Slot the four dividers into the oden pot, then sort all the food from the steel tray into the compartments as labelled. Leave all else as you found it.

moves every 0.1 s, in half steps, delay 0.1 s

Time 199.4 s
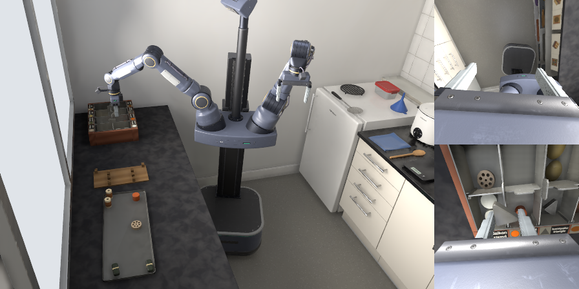C534 R361782739500600500472500596041e421685712 L589689617500600500400500501110e610658687

R474504619502498501500
R484514585
R491520552
R496516523
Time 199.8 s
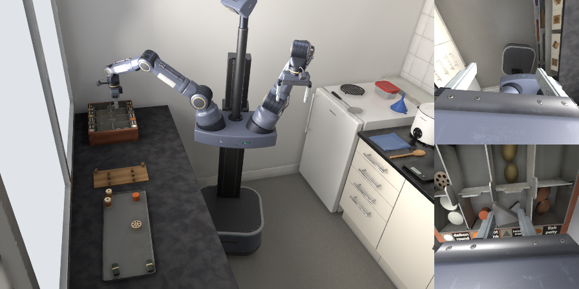C534 R356785760500600500471500596041e416695722 L589689617500600500400500501110e610658687

hold
hold
hold
hold
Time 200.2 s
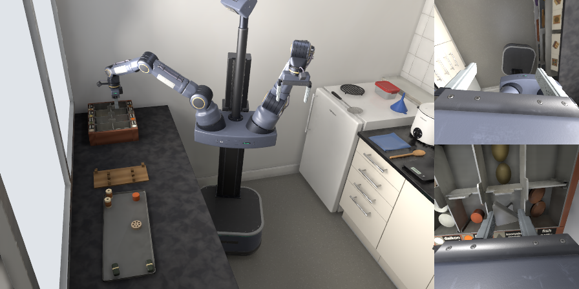C534 R356786762500600501471500596041e416696723 L589689617500600500400500501110e610658687

hold
R503500499
R504500498
hold
hold
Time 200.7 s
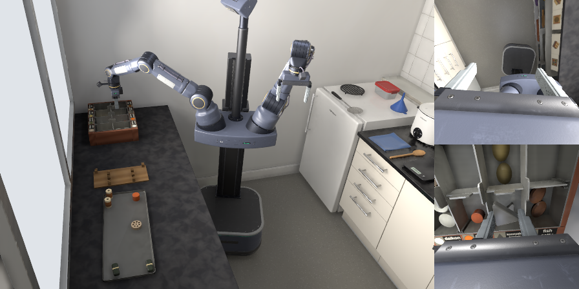C534 R356786761500600501471499596041e416695722 L589689617500600500400500501110e610658687

hold
R502520501
R500542500
R498562499
R496566500499498502500
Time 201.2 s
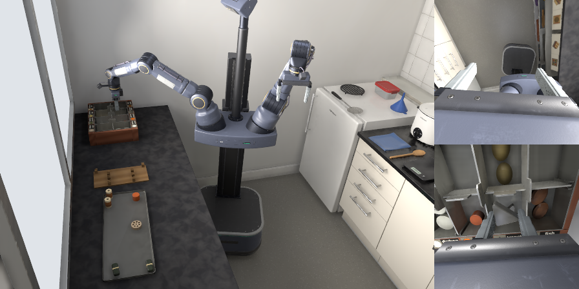C534 R355792761500600501471500596041e414699723 L589689617500600500400500501110e610658687

R497566501
R497562501
R498548499
R501536498500500500503
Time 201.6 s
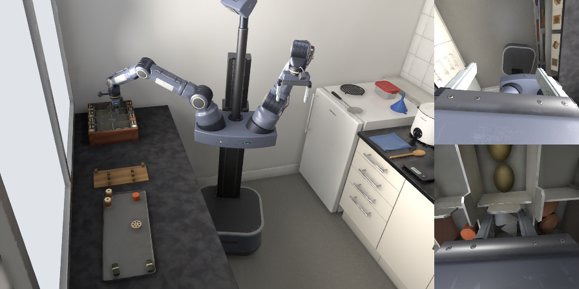C534 R354806761500600500470500596041e410707725 L589689617500600500400500501110e610658687

R502518501
hold
hold
hold
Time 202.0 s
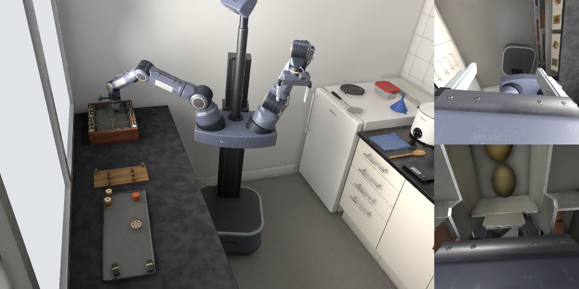C534 R354809761500600500470500595044e410709725 L589689617500600500400500501110e610658687

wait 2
R502478501
R502452501
R502418501
R503396499500502500500
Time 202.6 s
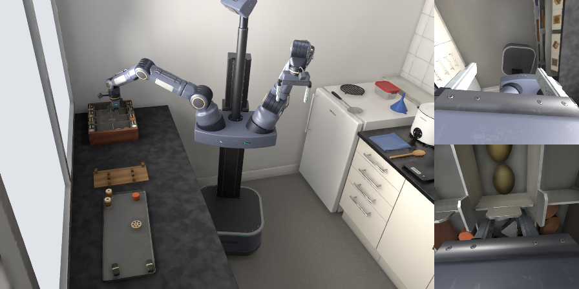C534 R354801761500600500470500596044e412703724 L589689617500600500400500501110e610658687

R502396492
R506412478500506500487
R510444441498516499500
R515468405498526499500
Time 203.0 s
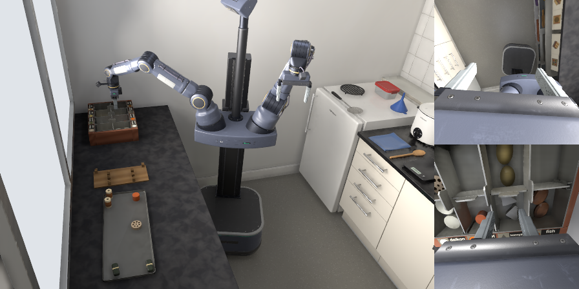C534 R355783756500600500476500597044e417692719 L589689617500600500400500501110e610658687

R519486377500532500500
R521494367500534500500
R520498364500536500500
R522498365500536500500
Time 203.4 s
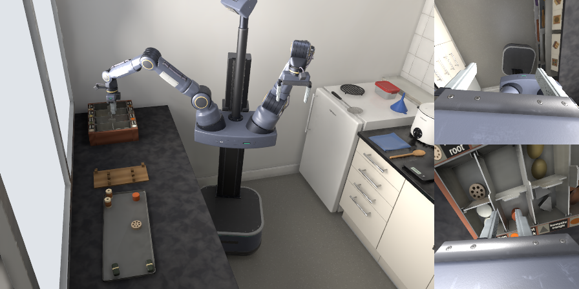C534 R359781729500600500500500600031e423683706 L589689617500600500400500501110e610658687

R521498362498536499500
R522498365498536499500
R521500367500538500500
R521504362500538500500
